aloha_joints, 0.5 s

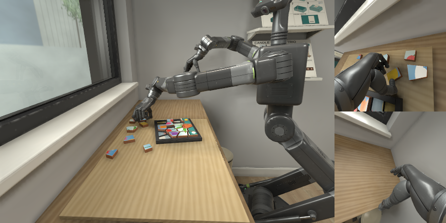R joints 122 45 -102 116 -106 86 -94, 485 -179 255, 0 0 -100, 97 -26 0, 96, tips 15 -12 123, 21 106 124, 4 106 125, -13 107 122, -28 104 102. L joints 83 24 -89 67 46 -92 106, 628 223 39, 0 0 -100, -50 -86 0, 23, tips 16 -21 107, 17 -73 108, 6 -44 75, -10 -40 66, -21 -39 60. Torso joints 259. Base. Camera 94 1006 395, 42 -85 -31, -90 -43 -3
[1.447, 0.411, -1.561, 1.174, 0.810, -1.610, 1.844, 0.23, 0.016, -0.021, 0.107, 0.017, -0.073, 0.108, 0.006, -0.044, 0.075, -0.010, -0.040, 0.066, -0.021, -0.039, 0.060, 2.132, 0.780, -1.781, 2.018, -1.849, 1.493, -1.648, 1.00, 0.015, -0.012, 0.123, 0.021, 0.106, 0.124, 0.004, 0.106, 0.125, -0.013, 0.107, 0.122, -0.028, 0.104, 0.102, 0.259, 0.000, 0.000, 0.000]

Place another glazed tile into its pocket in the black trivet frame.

[1.414, 0.406, -1.566, 1.160, 0.784, -1.577, 1.862, 0.24, 0.017, -0.020, 0.106, 0.017, -0.073, 0.108, 0.006, -0.043, 0.075, -0.010, -0.040, 0.066, -0.021, -0.039, 0.059, 2.132, 0.780, -1.780, 2.018, -1.849, 1.493, -1.648, 1.00, 0.015, -0.013, 0.123, 0.021, 0.106, 0.124, 0.004, 0.106, 0.125, -0.013, 0.107, 0.122, -0.028, 0.104, 0.102, 0.259, 0.000, 0.000, 0.000]
